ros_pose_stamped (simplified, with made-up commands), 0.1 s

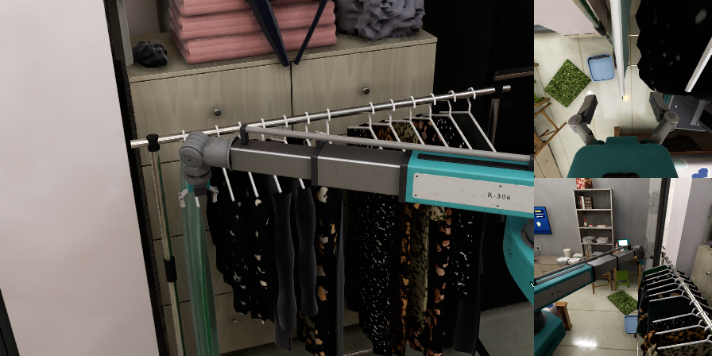R 820 -417 1032, 5 -31 -95, -99 -16 0, 70. Camera 756 1137 1928, -7 -88 -47, -99 10 -4
pose: {position: {x: 0.8201, y: -0.4168, z: 1.0321}, orientation: {x: 0.753, y: -0.639, z: 0.118, w: 0.103}}
gripper: {position: 0.0698}

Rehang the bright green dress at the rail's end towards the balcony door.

pose: {position: {x: 0.8113, y: -0.3656, z: 1.0309}, orientation: {x: 0.751, y: -0.642, z: 0.118, w: 0.103}}
